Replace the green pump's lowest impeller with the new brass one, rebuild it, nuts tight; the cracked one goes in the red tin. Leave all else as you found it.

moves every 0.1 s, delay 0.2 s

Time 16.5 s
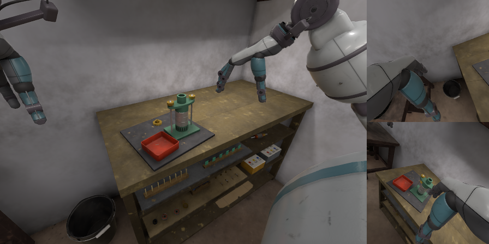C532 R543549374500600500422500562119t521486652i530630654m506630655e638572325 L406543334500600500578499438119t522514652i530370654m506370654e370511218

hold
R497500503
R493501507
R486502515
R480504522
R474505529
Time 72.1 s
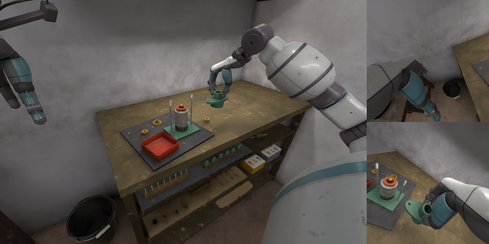C532 R536569421499600502442498581030t521528653i534580655m509578654e630570336 L406543334500600500578499438119t522514652i530370654m506370654e370511218

R500540499501500500500
R500527500
R500512500
R500504499
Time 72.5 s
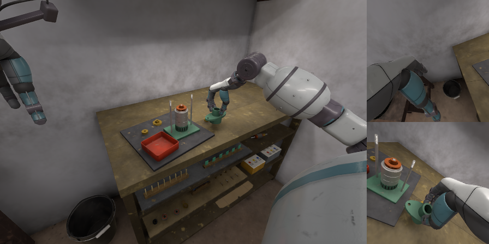C532 R536590421499600502442498581030t521528653i534580655m509578654e633577329 L406544334500600500578499438119t522514652i530370654m506370654e370511218

hold
R500498500
hold
Rt504531491i497481494
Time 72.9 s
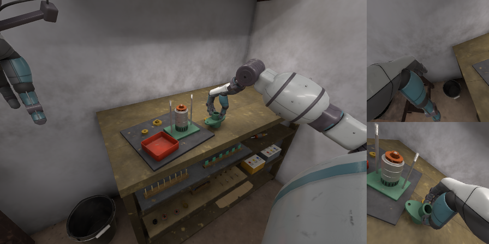C532 R537594421499600502442498581030t521528653i534580655m509578654e634578328 L406544334500600500578499438119t522514652i530370654m506370654e370511218

hold
R500498500
hold
hold
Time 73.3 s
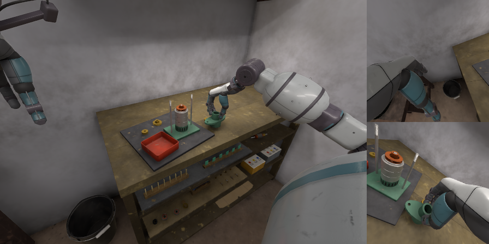C532 R537594421499600502442498581030t521528653i534580655m509578654e634578328 L406544334500600500578499438119t522514652i530370654m506370654e370511218

hold
R500502500
R500505500
R500506500
R500506499
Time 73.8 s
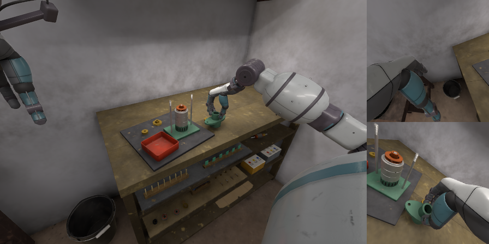C532 R537595421499600502442498581030t521528653i534580655m509578654e634578328 L406544334500600500578499438119t522514652i530370654m506370654e370511218

hold
hold
hold
hold
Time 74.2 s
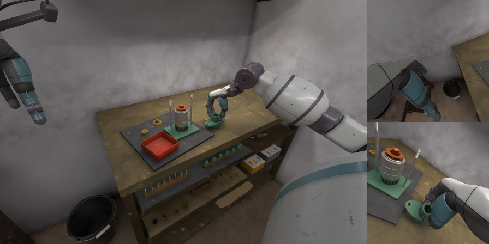C532 R536596421499600502442497581030t521528653i534580655m509578654e634579327 L406544334500600500578499438119t522514652i530370654m506370654e370511218

hold
R500500500
R500501500
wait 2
R500499500
hold
